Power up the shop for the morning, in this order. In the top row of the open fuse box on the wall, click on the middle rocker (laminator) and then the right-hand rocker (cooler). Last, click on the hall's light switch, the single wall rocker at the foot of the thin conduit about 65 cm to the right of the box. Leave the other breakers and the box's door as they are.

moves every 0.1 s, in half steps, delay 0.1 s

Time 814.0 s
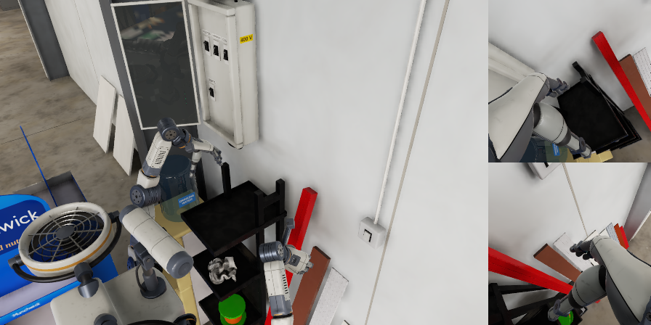C536 R528756466492563577587543474096t515488623i521606624m504606625r487607622l472604602e510758382 L453697515500600499419500442096t515512623i521394624m504394625r487393622l472396602e402707493

hold
Lt507496501i500497499m500499500
Lt537474501i501491496m500491499r500496499
Lt557443487i503475486m500478495r499487495l497496497
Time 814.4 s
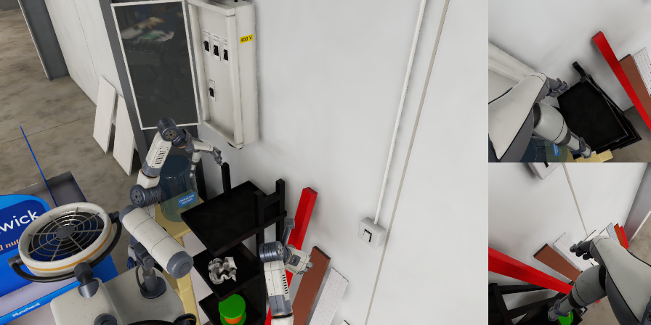C536 R528756466492563577587543474096t515488623i521606624m504606625r487607622l472604602e510758382 L453697515500600499419500442096t517511623i521394624m504394625r487393622l472396602e402707493

Lt549419467i505470479m500462483r497472485l494491493
Lt509414453i504473478m500465479r496470480l490484486
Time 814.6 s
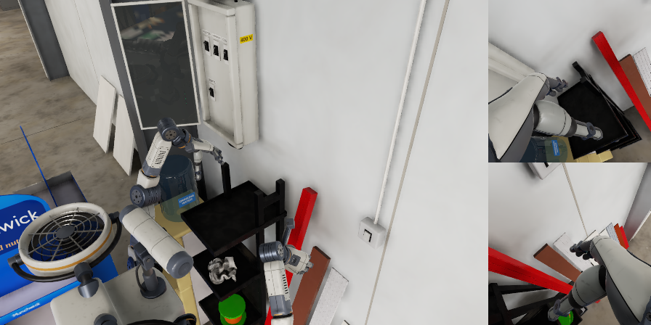C536 R528756466492563577587543474096t515488623i521606624m504606625r487607622l472604602e510758382 L453697515500600499419500442088t553487623i522384620m504383624r487388620l471395602e402707493

Lt485440465l491484485
Li501495495r498491492l495492492
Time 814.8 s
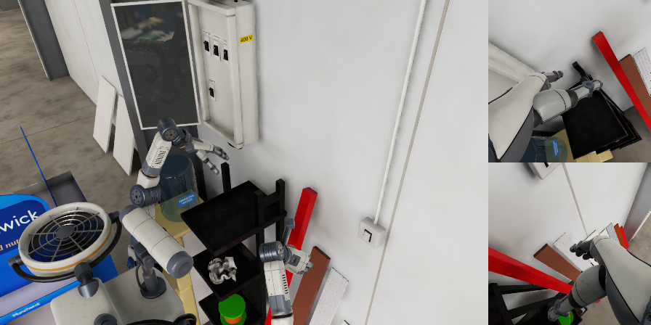C536 R528756466492563577587543474096t515488623i521606624m504606625r487607622l472604602e510758382 L453697515500600499419500442053t579428594i525365607m504356610r485366608l466388597e402707493

Lt489491495i501498497m501500500l498498497
Lt493501505i502506505m500526518r500512510l499502501
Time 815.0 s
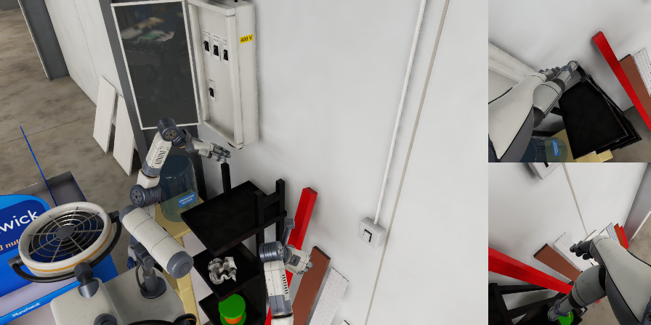C536 R528756466492563577587543474096t515488623i521606624m504606625r487607622l472604602e510758382 L453697515500600499419500442031t563401577i526361602m504348604r483358600l462380590e403707493

Lt491511513i502516512m501583517r503561521l502526513
Lt485517516i503518513m501605475r506598492l511566504
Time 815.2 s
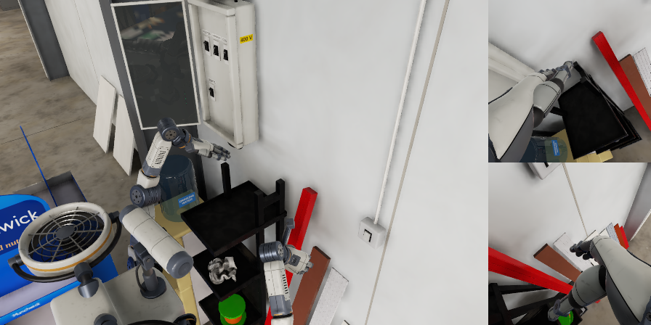C536 R528756466492563577587543474096t515488623i521606624m504606625r487607622l472604602e510758382 L453697515500600499419500442019t557400580i527367608m504366617r483366608l462384593e402707493

Lt479518511i502519510m501575444r506585449l516576471
Li501511504m501528451r503540440l511548451
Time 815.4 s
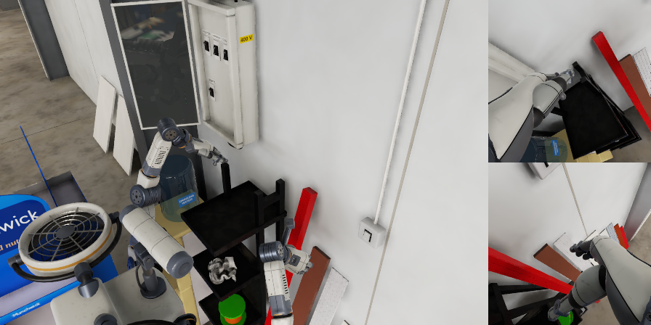C536 R528756466492563577587543474096t515488623i521606624m504606625r487607622l472604602e510758382 L453697515500600499419500442000t550409589i528379617m505433618r487422619l467415606e402707493

Lt490506502i500506501l507514464
Lt497503501i500503500m500500493
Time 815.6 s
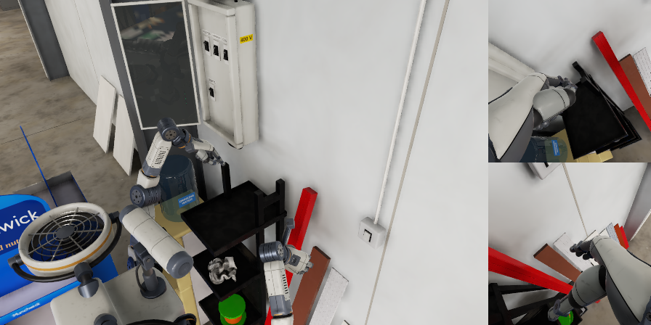C536 R528756466492563577587543474096t515488623i521606624m504606625r487607622l472604602e510758382 L453697515500600499419500442000t536418594i529390622m505460573r490463569l476464571e402707493

Lt499502501i500499499m500499494l501499495
R500496500 L500496500t500502500l500499496e500496500
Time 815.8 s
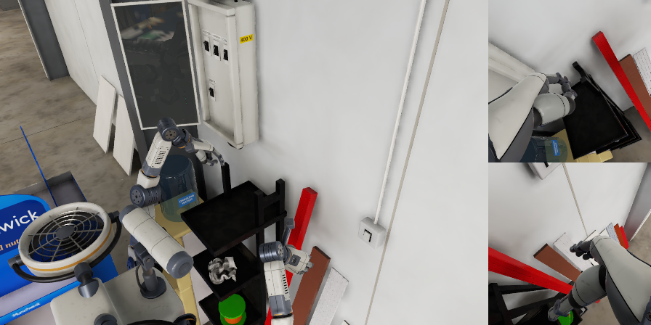C536 R528756466492563577587543474096t515488623i521606624m504606625r487607622l472604602e510758382 L453697515500600499419500442000t533420594i529392622m506461568r490462559l478464559e402707493

R500488500e500488500 L500488500l500499497e500488500
R500478500e500478500 L500478500e500478500
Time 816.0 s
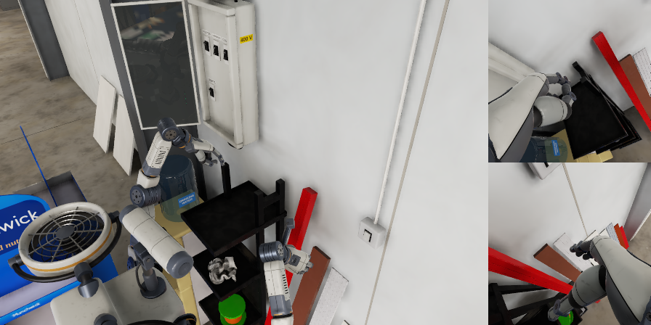C536 R528756466492563577587543474096t515488623i521606624m504606625r487607622l472604602e510758382 L453697515500600499419500442000t533421595i529391621m506460564r490462559l478463556e403706493

R500466500e500466500 L500466500e500466500
R500456500e500458500 L500456500e508458494
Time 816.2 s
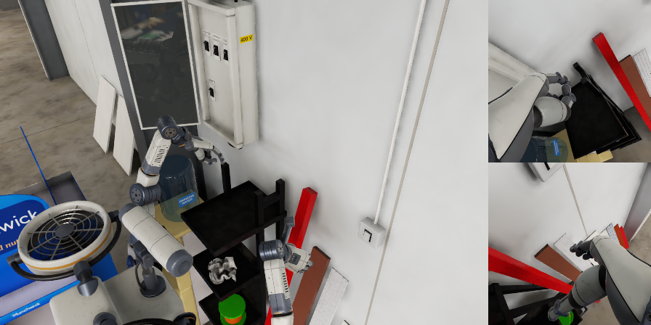C536 R528754466492563577587543474096t515488623i521606624m504606625r487607622l472604602e510755382 L453695515500600499419500442000t533422594i529390621m506460564r490462559l478463555e403704493

R500448500e500452503 L500448500e526454475
R500450500e500454503 L500448500e525454476
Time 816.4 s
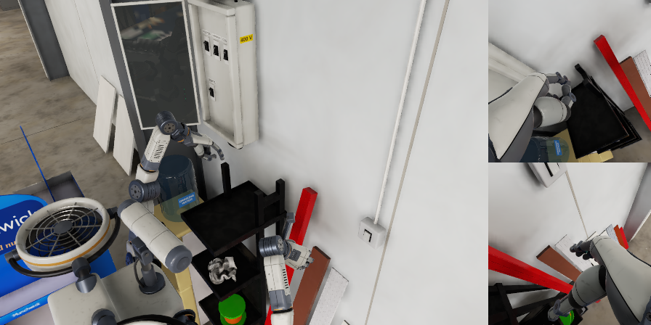C536 R528749466492563577587543474096t515488623i521606624m504606625r487607622l472604602e510751383 L453690515500600500419500442000t533422594i529390621m506460564r490462559l478463555e403700493

R500456500e500456503 L501452499e511456488
R500456500e500456500 L500456500e500456500
